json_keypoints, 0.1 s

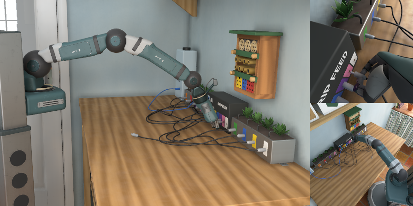R 652 -482 29, 70 18 -69, -40 -71 -58, 0, tips 19 37 105, 18 57 107, 6 45 63. Base. Camera -629 -1430 479, 67 71 -22, 73 -69 2
{"arm": {"points": [567.9, -503.2, 112.3, 655.7, -474.6, 35.0, 647.8, -488.8, 23.4], "thumb": [18.9, 36.8, 105.2], "index": [18.5, 57.4, 107.1], "middle": [5.9, 44.9, 63.0]}, "base": [0.0, 0.0, 0.000]}

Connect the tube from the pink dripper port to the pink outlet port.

{"arm": {"points": [570.5, -505.4, 113.9, 657.8, -477.0, 36.0, 649.6, -491.1, 24.3], "thumb": [21.8, 60.3, 88.4], "index": [24.2, 34.5, 89.4], "middle": [6.0, 45.0, 63.0]}}
